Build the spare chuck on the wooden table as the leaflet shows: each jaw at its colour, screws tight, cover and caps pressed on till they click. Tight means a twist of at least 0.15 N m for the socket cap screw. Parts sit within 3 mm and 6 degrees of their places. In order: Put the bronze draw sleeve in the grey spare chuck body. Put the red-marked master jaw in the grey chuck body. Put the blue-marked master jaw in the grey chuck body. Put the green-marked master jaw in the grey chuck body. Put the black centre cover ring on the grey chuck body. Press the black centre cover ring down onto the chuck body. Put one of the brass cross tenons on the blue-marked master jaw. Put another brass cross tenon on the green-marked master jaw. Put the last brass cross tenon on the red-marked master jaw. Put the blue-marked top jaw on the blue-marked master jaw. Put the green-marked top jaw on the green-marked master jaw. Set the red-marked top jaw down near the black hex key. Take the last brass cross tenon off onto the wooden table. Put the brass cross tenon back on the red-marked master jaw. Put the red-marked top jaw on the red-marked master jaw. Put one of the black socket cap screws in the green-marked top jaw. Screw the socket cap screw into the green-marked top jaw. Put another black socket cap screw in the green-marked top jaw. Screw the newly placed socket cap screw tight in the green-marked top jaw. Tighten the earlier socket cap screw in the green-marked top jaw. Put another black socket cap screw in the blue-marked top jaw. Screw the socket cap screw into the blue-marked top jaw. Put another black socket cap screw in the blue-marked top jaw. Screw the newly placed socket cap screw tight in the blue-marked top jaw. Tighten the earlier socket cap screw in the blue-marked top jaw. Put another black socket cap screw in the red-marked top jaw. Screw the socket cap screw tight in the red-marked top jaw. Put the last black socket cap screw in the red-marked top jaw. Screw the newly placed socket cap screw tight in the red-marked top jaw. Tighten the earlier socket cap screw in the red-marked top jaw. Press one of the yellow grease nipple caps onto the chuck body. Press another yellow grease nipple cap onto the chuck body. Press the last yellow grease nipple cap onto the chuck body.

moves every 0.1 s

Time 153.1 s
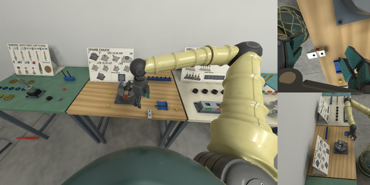C545 R507616349509599494557500582088e620546359 E485545

R518524475498467496500e504513501
R517523477498469496500e503511501
R515521481499472497500e501511501
R510516487500480498500
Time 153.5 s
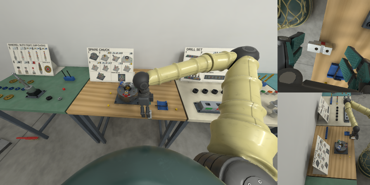C545 R514626339516599498514500599087e622551359 E485545

R505511492500488498500
R502505496500494499500
hold
hold
